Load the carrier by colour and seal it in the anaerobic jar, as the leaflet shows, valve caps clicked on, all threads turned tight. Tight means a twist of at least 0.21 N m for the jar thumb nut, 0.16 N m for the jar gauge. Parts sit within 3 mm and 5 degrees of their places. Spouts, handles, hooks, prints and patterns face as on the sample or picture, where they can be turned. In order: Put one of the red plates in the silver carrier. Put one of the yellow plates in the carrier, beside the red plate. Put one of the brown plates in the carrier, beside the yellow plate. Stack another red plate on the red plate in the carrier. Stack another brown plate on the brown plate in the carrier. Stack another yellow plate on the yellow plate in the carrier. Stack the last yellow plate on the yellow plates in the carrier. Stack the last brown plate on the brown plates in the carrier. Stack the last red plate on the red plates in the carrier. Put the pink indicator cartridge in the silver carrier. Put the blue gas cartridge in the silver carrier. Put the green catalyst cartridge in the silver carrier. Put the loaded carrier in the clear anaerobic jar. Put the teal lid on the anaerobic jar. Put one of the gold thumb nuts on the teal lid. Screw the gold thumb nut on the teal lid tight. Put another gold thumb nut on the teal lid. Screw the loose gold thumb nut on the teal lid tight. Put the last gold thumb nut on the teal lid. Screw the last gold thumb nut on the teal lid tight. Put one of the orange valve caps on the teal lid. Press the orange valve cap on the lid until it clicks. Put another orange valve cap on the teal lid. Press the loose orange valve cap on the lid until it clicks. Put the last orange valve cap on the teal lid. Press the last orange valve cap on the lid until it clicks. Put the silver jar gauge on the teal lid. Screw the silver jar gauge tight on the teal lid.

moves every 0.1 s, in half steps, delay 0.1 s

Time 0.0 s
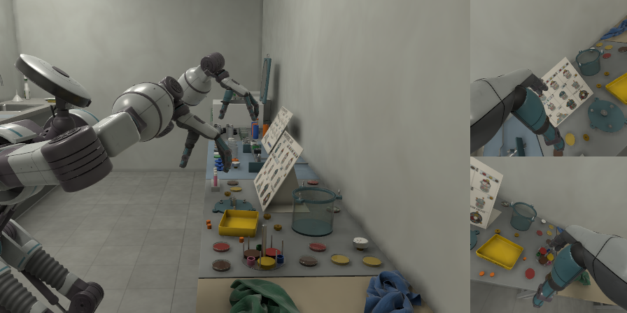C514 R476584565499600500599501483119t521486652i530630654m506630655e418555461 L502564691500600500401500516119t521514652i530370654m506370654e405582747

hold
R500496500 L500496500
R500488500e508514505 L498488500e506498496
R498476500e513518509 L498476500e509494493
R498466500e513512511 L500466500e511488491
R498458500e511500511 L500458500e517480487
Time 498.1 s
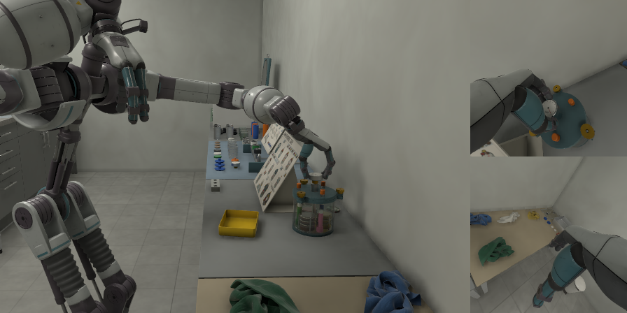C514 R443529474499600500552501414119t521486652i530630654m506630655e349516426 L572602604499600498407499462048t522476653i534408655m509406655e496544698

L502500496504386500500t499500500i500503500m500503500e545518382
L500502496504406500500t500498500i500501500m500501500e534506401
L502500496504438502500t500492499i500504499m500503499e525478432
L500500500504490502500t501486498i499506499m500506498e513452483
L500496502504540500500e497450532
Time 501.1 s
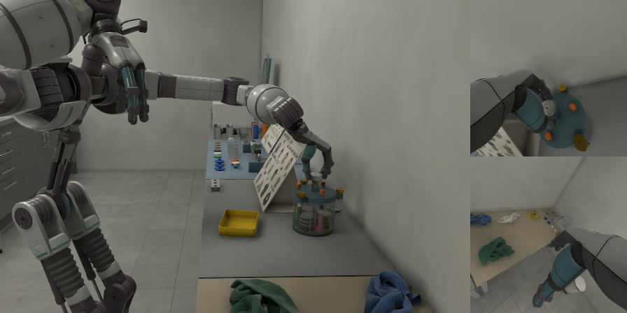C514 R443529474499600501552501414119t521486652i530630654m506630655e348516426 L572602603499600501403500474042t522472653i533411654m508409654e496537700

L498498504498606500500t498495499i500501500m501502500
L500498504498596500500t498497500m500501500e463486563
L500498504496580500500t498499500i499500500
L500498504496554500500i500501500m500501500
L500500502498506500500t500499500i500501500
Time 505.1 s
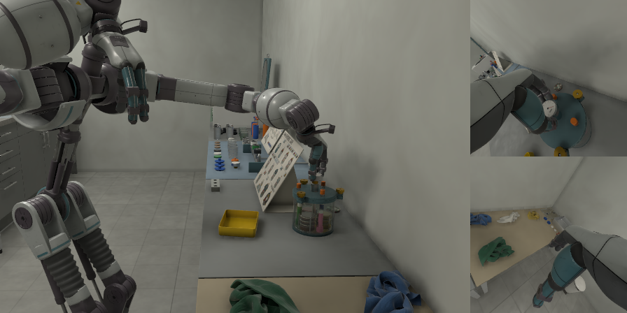C514 R443529474499600500552501414119t521486652i530630654m506630655e348516426 L573602604500600500455500411045t521475653i534410654m509409655e504543678

L498500500500526500500t501482497i499510499m499509498e496464526
L498500502500546500500t502476495i499512498m499511497
L498502504500564500500i499511497e483476564
L496500502500576500500t502476494i499513497m500512496
L496500504500578500500e468500581
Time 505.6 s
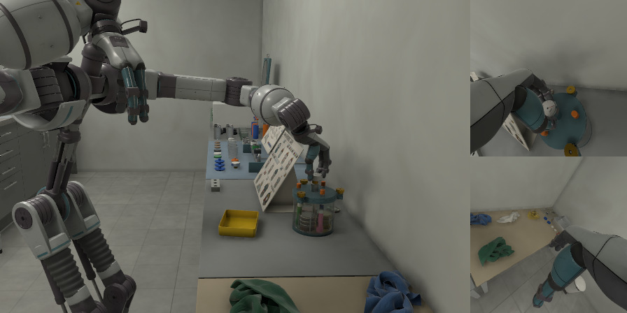C514 R443529474499600501552501414119t521486652i530630654m506630655e348516426 L572602603500600501422500438041t522472653i534412655m509411654e501536689

L498500504498578500500t501477494
L498500504498578500500
L498500502498570500500e467494565
L498500502498556500500
L498500502498546500500
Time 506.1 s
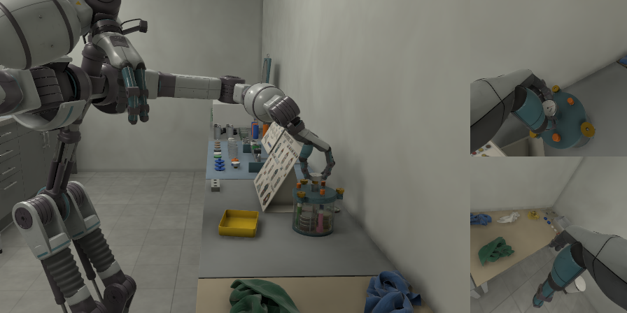C514 R443529474499600501552501414119t521486652i530630654m506630655e348516426 L572602604500600501400500491041t523472653i535412655m509411654e494536703

L498500504498542500500
L498500504498542500500
L498500504498540500500e484492527
L498500504500540500500
L498500504500542500500
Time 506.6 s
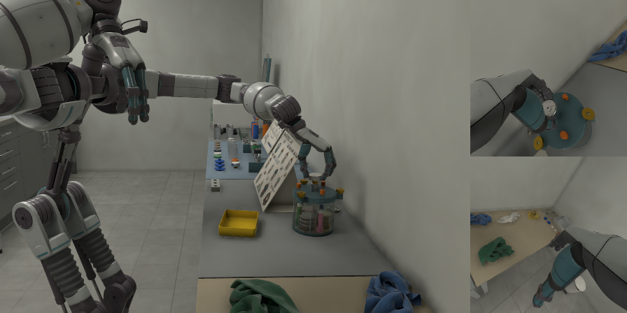C514 R443529474499600501552501414119t521486652i530630654m506630655e348516426 L572602604500600500405500532041t522472653i535412655m509411654e489535712

L498500504500542500500
L498500504498540500500
L498500504498540502500t499478495
L498500504500542502500
L498500502500542500500e498496502
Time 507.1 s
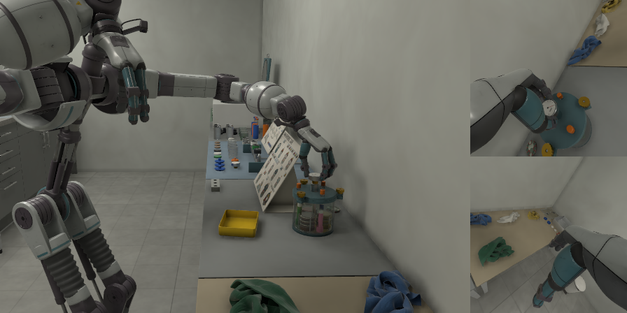C514 R443529474499600501552501414119t521486652i530630654m506630655e348516426 L572602604500600500423500564041t523472653i534411655m509410654e488535715

L498500502500542500500
L498500502500542502500
L498500502500542502500
L498500502500536502500
L498500500500496500500t495478494i498515497m501512497
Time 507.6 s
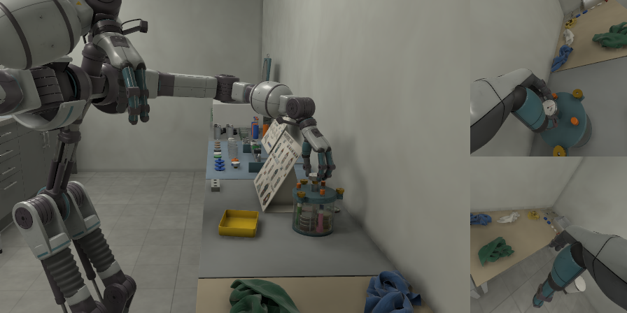C514 R443529474499600500552501414119t521486652i530630654m506630655e348516426 L572602604500600500448500586040t527471653i534410655m508411654e488536713

hold
Lt492478494m501511497
hold
hold
Lt496482496i499511498m501509498
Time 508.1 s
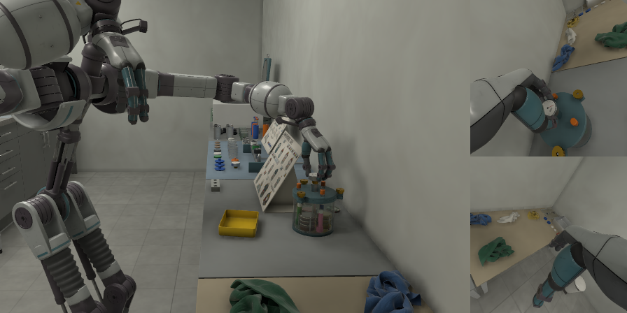C514 R443529474499600501552501414119t521486652i530630654m506630655e348516426 L572602604500600500442500581042t524473653i534410655m508410655e488535714

Lt498493499i499504499m500504499
Lt500501500i499500500m500499500
Li500499500
Lt500501500
Li500499500m500499500
L500500500t499502500i500498500m500498500
Lt499507500i499494500m500494500
Lt498506500i499494499m501494499
Lt498504500i499497500m501497500
Lm501500500
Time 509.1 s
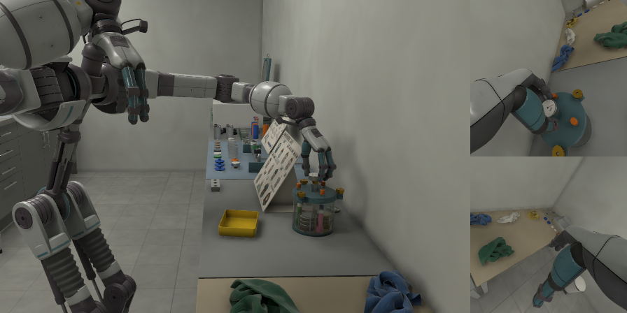C514 R443529474499600500552501414119t521486652i530630654m506630655e348516426 L572602604500600500442500582056t523480653i534403655m509403654e488535714

Lt499500500i500501500
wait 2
L500482500t499503500i500497500m500497500
L500462500t499506500i500494500m500494500
L494438502t500510500i500491500m500491500
L480430506t500511500i500489500m500490500e491470515
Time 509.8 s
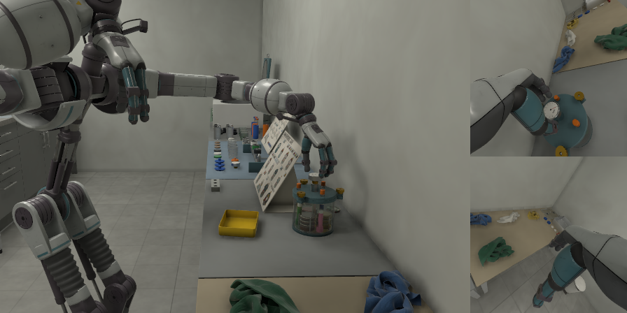C514 R443529474499600500552501414119t521486652i530630654m506630655e348516426 L572596604500600500442500582067t521485653i534398655m509398655e488533715

L457434510t500512500i500489500m500489500e480468530
L435448515t500511500i500489500m500489500e469474543
L417468521t500511500i500489500m500489500e462486549
L411474521t500511500i500489500m500489500e456490554
L411480521t500511499i500494500m500489499e458490548
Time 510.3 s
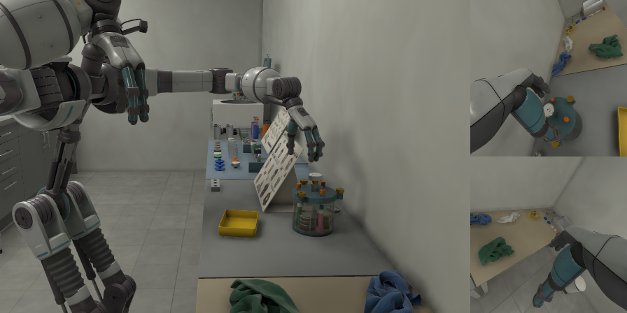C514 R443529474499600501552501414119t521486652i530630654m506630655e348516426 L555583608501600500442501582103t521504653i534380655m509380655e479528725

L417484519t500510498i500495500m500489499
L437484515i500495500m500493500
L455492510i500494499
L478496506
hold
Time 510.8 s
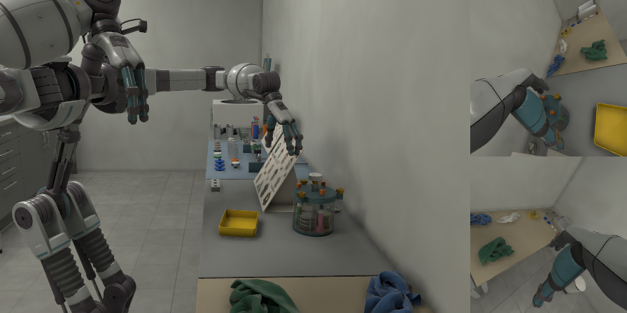C514 R443529474499600501552501414119t521486652i530630654m506630655e348516426 L540580612501600500442501582119t521513652i534371654m509370655e472527733

L502500500
hold
hold
hold
hold
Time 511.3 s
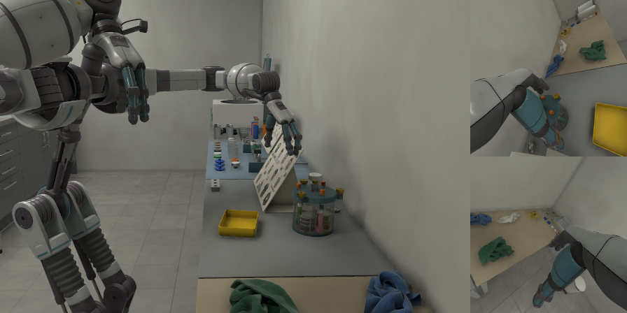C514 R443529474499600500552501414119t521486652i530630654m506630655e348515426 L541580612500600500442500582119t521513652i534371654m509370655e472527733

hold
hold
hold
hold
hold
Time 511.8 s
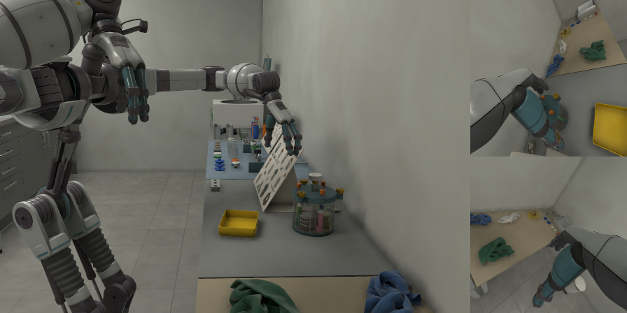C514 R443529474499600500552501414119t521486652i530630654m506630655e348515426 L541580612500600500442500582119t521513652i534371654m509370655e472527733

hold
hold
hold
hold
hold
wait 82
done
